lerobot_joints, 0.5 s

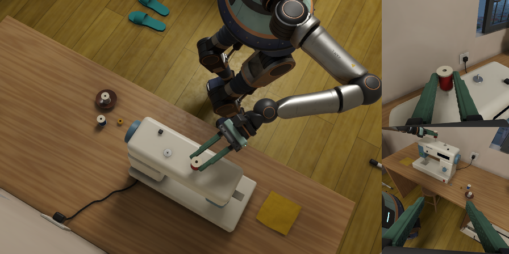R joints 79 49 -29 130 -70 82 11, 318 -73 1228, 23 77 -59, 96 -27 3, 80. L joints 88 123 -91 126 -150 30 63, 393 581 1101, 88 38 -30, 39 -92 -1, 28. Torso joints 354. Camera 523 823 2090, -12 -33 -94, -98 21 6
{"right_j1.pos": 78.8, "right_j2.pos": 48.6, "right_j3.pos": -28.7, "right_j4.pos": 129.6, "right_j5.pos": -70.2, "right_j6.pos": 81.8, "right_j7.pos": 10.5, "right_grip.pos": 100, "left_j1.pos": 87.7, "left_j2.pos": 122.6, "left_j3.pos": -91.0, "left_j4.pos": 125.6, "left_j5.pos": -149.5, "left_j6.pos": 29.5, "left_j7.pos": 63.0, "left_grip.pos": 36, "t1.pos": 354.0}

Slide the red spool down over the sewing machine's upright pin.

{"right_j1.pos": 78.8, "right_j2.pos": 48.6, "right_j3.pos": -28.7, "right_j4.pos": 129.6, "right_j5.pos": -70.2, "right_j6.pos": 81.8, "right_j7.pos": 10.6, "right_grip.pos": 100, "left_j1.pos": 89.1, "left_j2.pos": 122.3, "left_j3.pos": -93.5, "left_j4.pos": 125.5, "left_j5.pos": -151.9, "left_j6.pos": 29.3, "left_j7.pos": 64.1, "left_grip.pos": 0, "t1.pos": 354.0}
